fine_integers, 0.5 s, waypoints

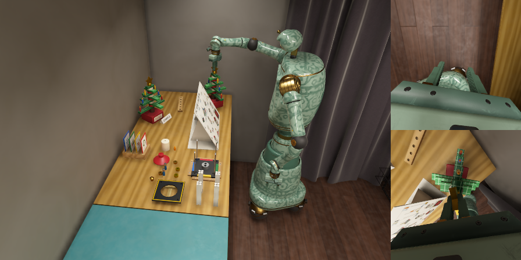R 609 -230 1104, 1 0 -100, -39 -92 0, 11. L 45 358 508, -1 20 -98, 100 -7 -3, 54. Base. Camera 164 1825 1954, 23 -79 -56, -96 -28 0
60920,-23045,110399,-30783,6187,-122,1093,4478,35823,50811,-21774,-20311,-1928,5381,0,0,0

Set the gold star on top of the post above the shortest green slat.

60746,-23126,110248,-23543,20656,85,46,12042,37095,55997,-25638,-16803,-2648,5381,0,2,1
